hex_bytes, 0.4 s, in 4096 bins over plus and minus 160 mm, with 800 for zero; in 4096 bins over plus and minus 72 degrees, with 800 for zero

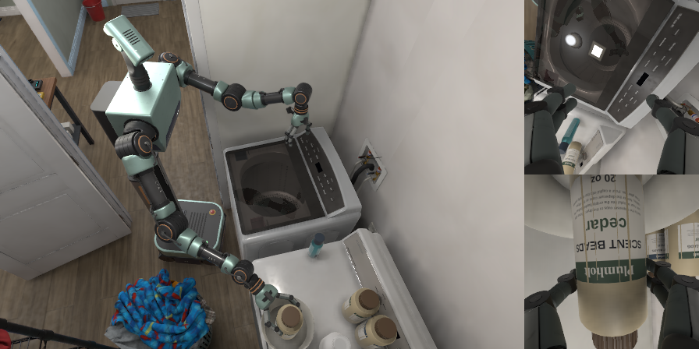R 110 1162 183, 71 34 -62, 66 -1 75, 82, tips 0 -51 145, 12 49 147, -12 47 146. L 183 1024 939, 3 99 -11, 79 4 61, 100, tips 0 59 145, 12 -58 147, -12 -58 146. Camera 1320, 1 82 58, 100 -1 0

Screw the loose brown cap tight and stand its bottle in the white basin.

83B80C81380080080077B800800800800800800800800800805801802800800800353800800800800800800800800800
